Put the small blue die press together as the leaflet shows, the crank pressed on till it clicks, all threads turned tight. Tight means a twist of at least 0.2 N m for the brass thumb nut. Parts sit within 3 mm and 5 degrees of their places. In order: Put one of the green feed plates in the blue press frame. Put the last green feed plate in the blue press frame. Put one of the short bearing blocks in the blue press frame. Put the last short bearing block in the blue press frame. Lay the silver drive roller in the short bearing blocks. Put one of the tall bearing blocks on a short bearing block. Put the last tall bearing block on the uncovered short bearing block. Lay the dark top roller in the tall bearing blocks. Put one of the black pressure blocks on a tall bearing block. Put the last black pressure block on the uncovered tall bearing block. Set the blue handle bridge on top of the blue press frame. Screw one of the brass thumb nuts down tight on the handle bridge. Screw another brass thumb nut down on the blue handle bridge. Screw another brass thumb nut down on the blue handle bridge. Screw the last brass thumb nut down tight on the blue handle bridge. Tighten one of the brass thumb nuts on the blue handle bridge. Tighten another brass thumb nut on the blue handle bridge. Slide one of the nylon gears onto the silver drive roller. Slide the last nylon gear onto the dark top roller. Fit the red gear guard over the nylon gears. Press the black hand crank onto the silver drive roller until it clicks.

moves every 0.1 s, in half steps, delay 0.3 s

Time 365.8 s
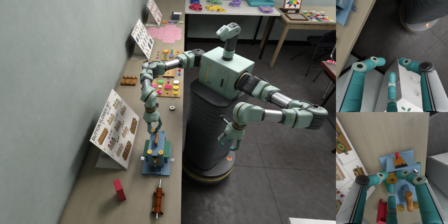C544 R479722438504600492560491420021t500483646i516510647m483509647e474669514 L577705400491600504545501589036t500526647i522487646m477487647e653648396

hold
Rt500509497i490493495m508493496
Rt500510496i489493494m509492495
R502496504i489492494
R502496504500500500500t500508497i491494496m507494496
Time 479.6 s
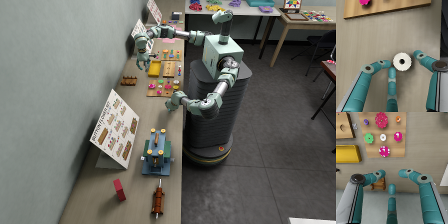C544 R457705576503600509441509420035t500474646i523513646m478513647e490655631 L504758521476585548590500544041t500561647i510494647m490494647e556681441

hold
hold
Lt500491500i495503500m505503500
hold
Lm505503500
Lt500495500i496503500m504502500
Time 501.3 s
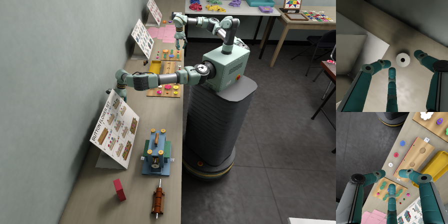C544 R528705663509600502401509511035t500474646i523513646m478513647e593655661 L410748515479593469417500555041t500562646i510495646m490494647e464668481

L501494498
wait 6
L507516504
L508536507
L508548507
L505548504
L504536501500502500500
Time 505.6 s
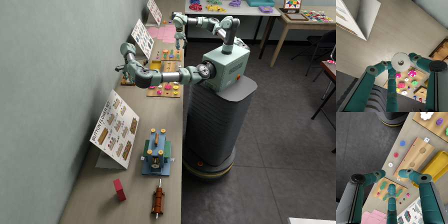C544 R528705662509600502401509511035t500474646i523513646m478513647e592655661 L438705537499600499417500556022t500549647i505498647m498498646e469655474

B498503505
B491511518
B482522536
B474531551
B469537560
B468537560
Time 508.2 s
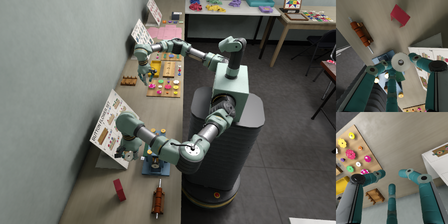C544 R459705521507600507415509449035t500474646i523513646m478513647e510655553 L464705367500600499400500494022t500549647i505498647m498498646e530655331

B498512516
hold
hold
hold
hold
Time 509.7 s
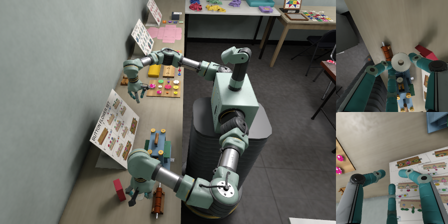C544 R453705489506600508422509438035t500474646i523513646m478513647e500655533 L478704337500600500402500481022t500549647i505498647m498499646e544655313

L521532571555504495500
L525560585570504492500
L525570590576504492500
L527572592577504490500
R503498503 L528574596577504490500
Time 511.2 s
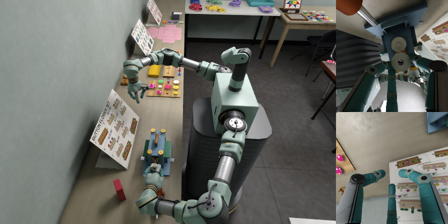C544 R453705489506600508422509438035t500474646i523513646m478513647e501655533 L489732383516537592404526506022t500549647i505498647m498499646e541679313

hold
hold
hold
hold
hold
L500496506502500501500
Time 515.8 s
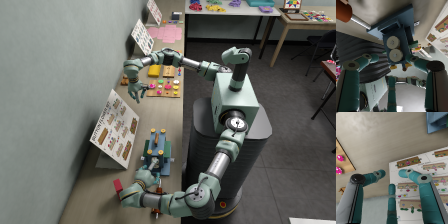C544 R453704489505600508422509438035t500474646i523513646m478513647e501655533 L480726378533551579406523525069t500543647i537479647m463478647e530675318

L421466448463566534500
L422466446467566538500
L422468446470566540500
L424472447473566543500e459494575
L430478450479562543500
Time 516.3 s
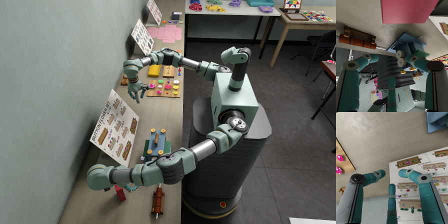C544 R453705489506600508422509438035t500474646i523513646m478513647e501655533 L459720363547581534425517564070t500543647i537479647m463478647e502660347

L440490453484554539500
L462508467489538528500
L483520486
L498520499
L503510503
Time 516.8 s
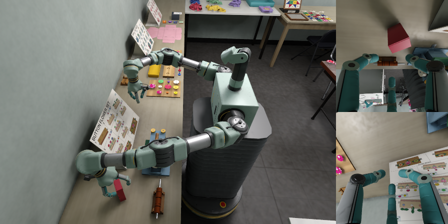C544 R453705489506600508422509438035t500474646i523513646m478513647e501655533 L443717351529596504455510589070t500543647i537479647m463478647e498658356

hold
hold
hold
hold
hold
L510498504
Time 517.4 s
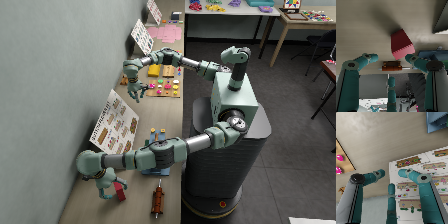C544 R453705489506600508422509438035t500474646i523513646m478513647e501655533 L442720350527596502457510590070t500543647i537479647m463478647e497659355

hold
hold
L507496504
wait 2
Lt500509500i494503500m506504500
Lt500514500i496502502m504502502
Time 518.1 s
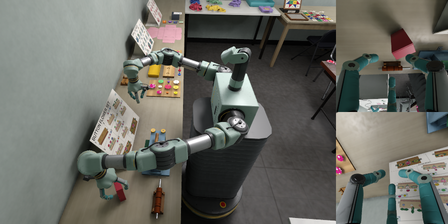C544 R453705489506600508422509438035t500474646i523513646m478513647e501655533 L443720350527596502457510590070t500543647i537479647m463478647e498659354

Lt500510501i496502502m504502502
Lt500506501i496502502m504502502
Lt500504501
Lt500505500i496502501m504503501
Lt500505500i495503501m504503501
Lt500504501i495503501m504503501
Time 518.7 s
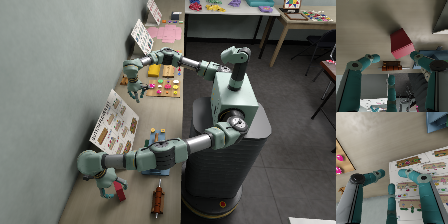C544 R453705489506600508422509438035t500474646i523513646m478513647e501655533 L443720350527596503457510590070t500555648i532481649m468481649e498659354

Lt500503501i494503500m505503500
Lt500503501i493504500m506503500
Lt500505500i493504499m507504499
Lt500505500i493504499m507504499
Lt500505500i492504498m507504499
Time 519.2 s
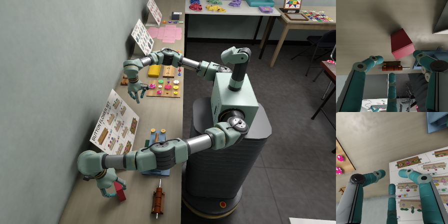C544 R453705489506600508422509438035t500474646i523513646m478513647e501655533 L443720350527596502457510590065t500562649i525485650m474485650e498659354

L506500502t500504500i493504498m507504499
L506518502t500504500i493504498m507504499
L506536505t500504500i494504498m507504498
L506548505499500502500t500504500
L505548504t500505499
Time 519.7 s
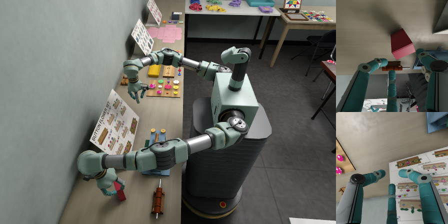C544 R453705489506600508422509438035t500474646i523513646m478513647e501655533 L443721350527596502457510590054t500569649i515491648m483491649e498659354

L506538502t500505499
L506524502t500505499
L506510502t500504499
Lt500504499
Lt500504499
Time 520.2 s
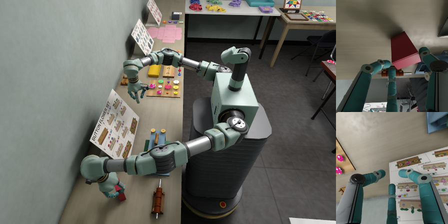C544 R453705489506600508422509438035t500474646i523513646m478513647e501655533 L443731350527596502457510590051t500576648i510494647m489494647e498665353

hold
Lt500503499
Lt500493501i496502500m504502500
Lt500484500m505503500
Li496502500
Lt500486499i495503500m505503499
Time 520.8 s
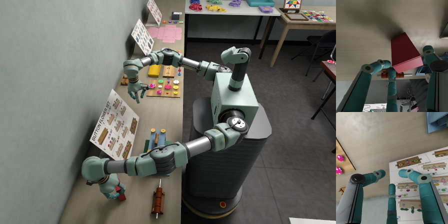C544 R453705489506600508422509438035t500474646i523513646m478513647e501655533 L443732350526596502457510590054t500581646i510494647m490494647e498665353

Li499501499m502501499
Lt500484500i489507492m512507492
Lt500476500i480513484m521514484
Lt500470499i473517477m527517477
Lm526517478
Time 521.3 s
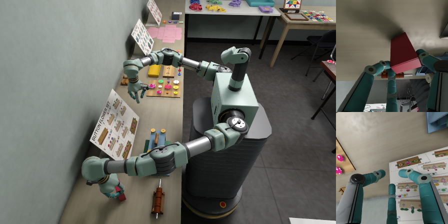C544 R453705489506600508422509438035t500474646i523513646m478513647e501655533 L443732350526596502457510590039t500565646i507495647m493495647e498665353

Lt500470498i473517478m527518478
Li474516479m527517478
Lt500470498
hold
Lt500470498
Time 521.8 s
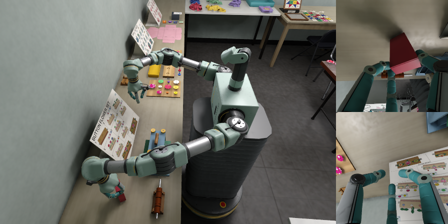C544 R453705489506600508422509438035t500474646i523513646m478513647e501655533 L443732350526596502457510590036t500564646i505495646m495495647e498665353

L506492502
L509474505500498500500
L518456510500492500500
L541452523503478500500
L565464535504464498500
L586474548504452498500
L600478555505442497500
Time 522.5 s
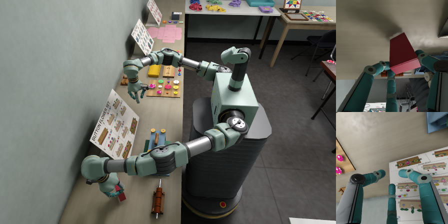C544 R453705489506600508422509438035t500474646i523513646m478513647e501655533 L444728351526596503454510588036t500563646i505495646m495495647e501661349

L610478563505434497500
L615478565505430497500
L616478568507430498500
L617478567508430499500
L614482567508432499500
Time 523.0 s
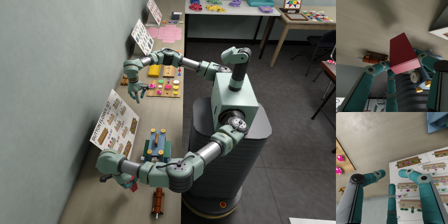C544 R453705488506600508422509438035t500474646i523513646m478513647e501655533 L464723362524596516423508563036t500563646i505495646m495495647e519660328

L607486569507436498500
L589496569507448498500
L560512568506466500500
L533522560504484498500
L515524547501494498500
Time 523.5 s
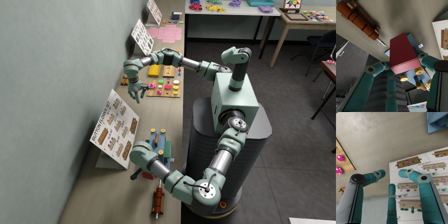C544 R453704489506600508422509438035t500474646i523513646m478513647e501655533 L488719378511595530402506518036t500563646i505495646m495495647e537665315

L504516532
L504508517
Lt500470498
L505498507
hold
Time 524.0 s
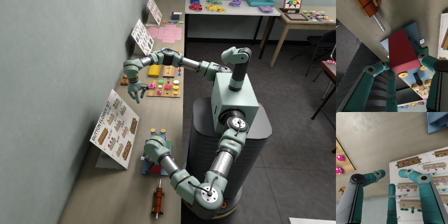C544 R453705489506600508422509438035t500474646i523513646m478513647e500655533 L493723388508594532400507506036t500563646i505495646m495495647e535667316

hold
hold
hold
hold
L502500504510502498500
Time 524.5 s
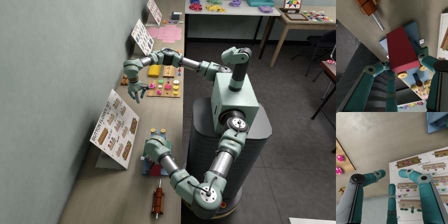C544 R453705488506600508422509438035t500474646i523513646m478513647e501655533 L493724388507594532400506505036t500563646i505495646m495495647e534668316

L499502504520502496500
L496504505528502495500
L494502500530502496500
L494500500525500498500
L497500500520500499500
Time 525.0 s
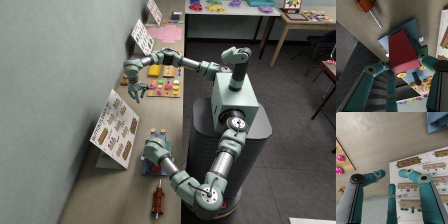C544 R453705489506600508422509438035t500474646i523513646m478513647e501655533 L493724389509591541400507507036t500563646i505495646m495494647e536669315

hold
L502500504
L502500504
L502500504
L503502503
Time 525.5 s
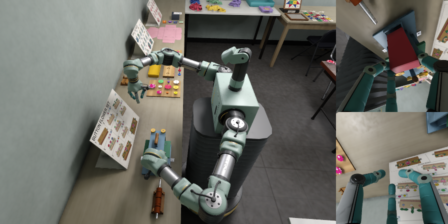C544 R453705488506600508422509438035t500474646i523513646m478513647e500655533 L492725389511585552401508508036t500563646i505495646m495494647e539672313

L503502503
L503504503
L502502501
L503502500
L504500498
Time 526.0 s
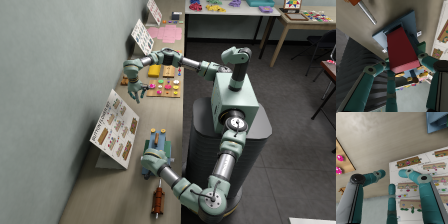C544 R453705489506600508422509438035t500474646i523513646m478513647e500655533 L492726389511585552401508508036t500563646i505495646m495494647e539672313

L505498497
L507498498
L504500501498500499500
L503502505497500497500
L501502508494500498500
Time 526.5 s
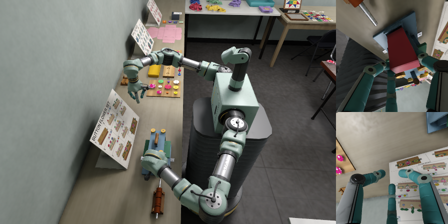C544 R453705489506600508422509438035t500474646i523513646m478513647e500655533 L492726389510585552401508508036t500563646i505495646m495494647e540672313

L500504513491500498500
Re498502496 L498506514491500498500e471492515
L498510517491500498500
L498514514493500496500
L501516511493500496500i475517479
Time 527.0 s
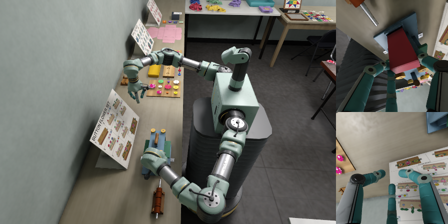C544 R453705489506600508422509438035t500474646i523513646m478513647e500655533 L491727390511587548401509507035t500563646i505495646m495495647e537672314

L503516508
L503516505
hold
hold
L504504498505500497500
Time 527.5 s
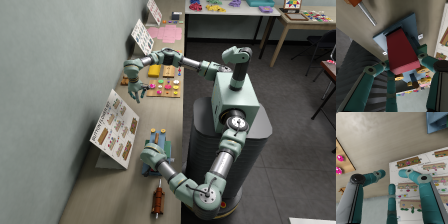C544 R454704489505600508422509438035t500474646i523513646m478513647e500655533 L491727391511589545401509507035t500562646i504495646m495494647e534670316

L505494491510500498500
L506486487513500500500
L508480488513500500500
L507480492509500502500
hold
hold
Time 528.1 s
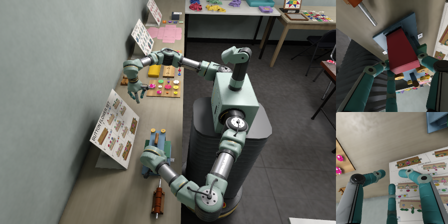C544 R453705489506600508422509438035t500474646i523513646m478513647e500655533 L491726390511586550401508508035t500562646i505494646m495494647e538671314

hold
hold
hold
hold
L502498501
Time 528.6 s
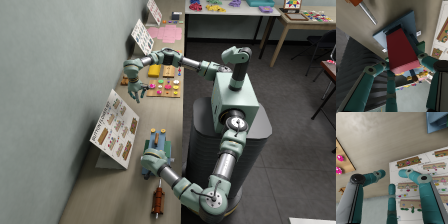C544 R453705489506600508422509438035t500474646i523513646m478513647e500655533 L491724389511585552401508508035t500562646i505494646m495494647e540671313

hold
L500498500
hold
hold
hold
hold
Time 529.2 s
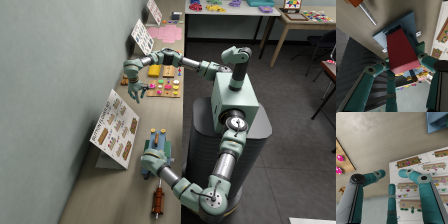C544 R453705489506600508422509438035t500474646i523513646m478513647e500655533 L491724389511585552401508508035t500562646i505494646m495494647e540671313

hold
hold
L503498505495498503500
L503500508488498505500
L503500508
L502500507
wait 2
L502500501
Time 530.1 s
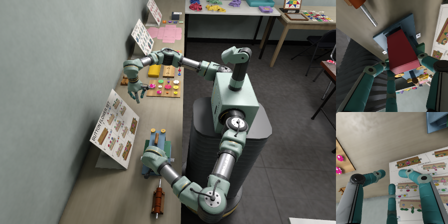C544 R453705489506600508422509438035t500474646i523513646m478513647e500655533 L491725389509587548400506507035t500562646i505494646m495494647e538671314

L503502503
L503504503
L504504501
hold
L504500498
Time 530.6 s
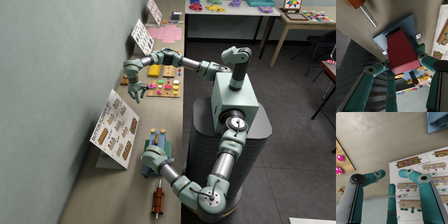C544 R453705489506600508422509438035t500474646i523513646m478513647e500655533 L491726390508587548400506507035t500562646i505494646m495494647e538671314

L505498497
L507498495
L506498500497500500500
L502500504496500499500
L499502510493500499500
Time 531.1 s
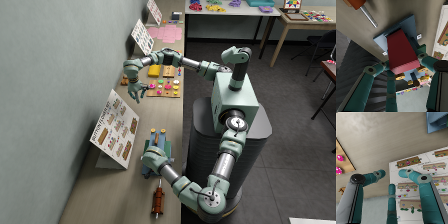C544 R453705489506600508422509438035t500474646i523513646m478513647e500655533 L492727389508587548400506507035t500562646i505494646m495494647e539671313

L498504511491500498500
L498506514491500498500
L498510514491500498500
L498514514493500496500
L501516511493500496500
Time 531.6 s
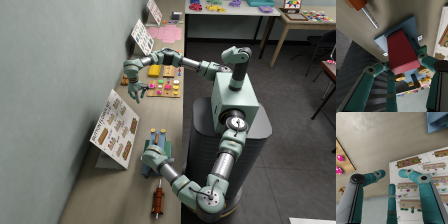C544 R453705489506600508422509438035t500474646i523513646m478513647e500655533 L491727390509589544400507506035t500562646i505494646m495494647e536671315

L501518508
hold
hold
L503506497504500498500
L505496491510500501500
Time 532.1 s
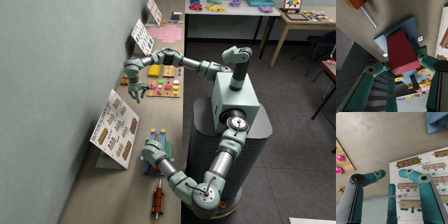C544 R454704489505600508422509438035t500474646i523513646m478513647e500655533 L491727391509591540400508506035t500562646i504494646m495494647e533670316

L505488488513500500500
L505480488511500502500
L507480492509500502500
L505486497
hold
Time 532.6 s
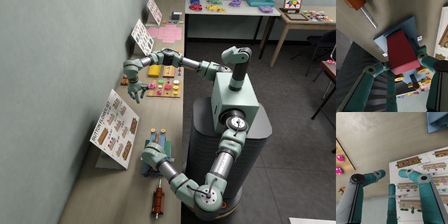C544 R453705489506600508422509438035t500474646i523513646m478513647e500655533 L491726390509589545400507506035t500562646i505494646m495494647e537671314

hold
hold
hold
hold
hold
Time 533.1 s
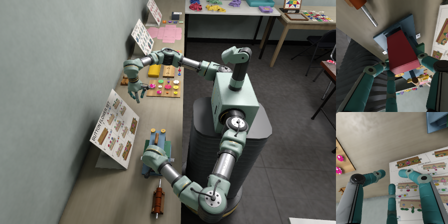C544 R453704489506600508422509438035t500474646i523513646m478513647e500655533 L491724389508587548400506506035t500562646i505494646m495494647e539671313

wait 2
L502498504496500502500
L503500505492502503500
L503502505
L503502505
hold
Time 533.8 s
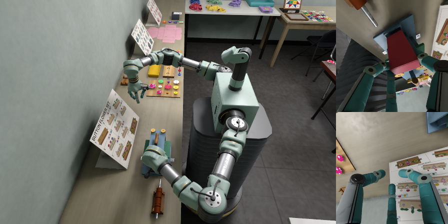C544 R453705489506600508422509438035t500474646i523513646m478513647e500655533 L491725389508588547400505506035t500562646i505494646m495494647e538671314

L503500503
L503500503
L503502503
L503502503
L503502503
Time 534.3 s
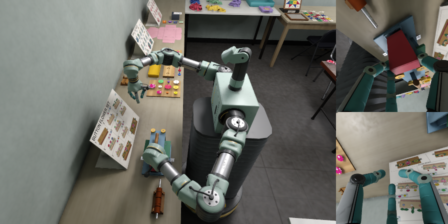C544 R453705489506600508422509438035t500474646i523513646m478513647e500655533 L491726389507589545400505507035t500562646i505494646m495494647e538671314

L503500500
L504500498
L505498497
L505498497
L506500500497500500500
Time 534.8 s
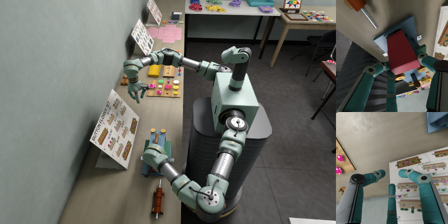C544 R453705489506600508422509438035t500474646i523513646m478513647e500655533 L491727389508589545400505507035t500562646i505494646m495494647e538671314

L502502504496500499500
L501502508494500498500
L498502511491500498500
L498504514491500498500
L498506514491500498500
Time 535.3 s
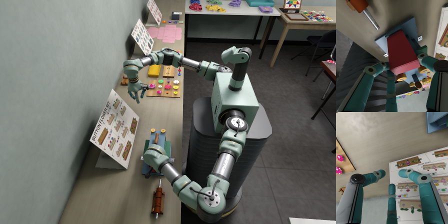C544 R453705489506600508422509438035t500474646i523513646m478513647e500655533 L492727389508590543400505507035t500562646i505494647m495494647e537671314

L498506511491500498500
L499506510
L500504506496500499500
L502502504
hold
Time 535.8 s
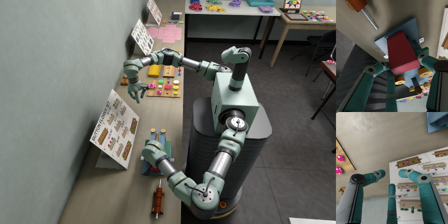C544 R453705489506600508422509438035t500474646i523513646m478513647e500655533 L491729391510592538401508507035t500562646i505494646m495494647e532670317

hold
Lt500498501i490509492m511508491
Lt500503501i507499500m494497500
Lt500501502
Lt500498503i506498500m494496500
